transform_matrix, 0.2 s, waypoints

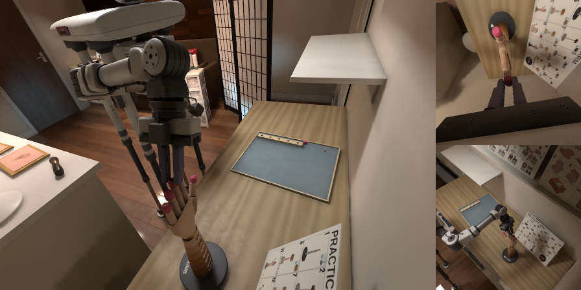R 729 -377 399, 16 -40 -90, 93 38 0, 17. Base. Camera 1012 -512 680, -57 56 -60, 76 63 -14
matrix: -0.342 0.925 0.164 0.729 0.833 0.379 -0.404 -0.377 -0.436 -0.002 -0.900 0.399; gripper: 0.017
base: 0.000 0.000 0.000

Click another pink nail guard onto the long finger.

matrix: -0.344 0.925 0.160 0.729 0.837 0.379 -0.394 -0.378 -0.425 -0.002 -0.905 0.397; gripper: 0.027
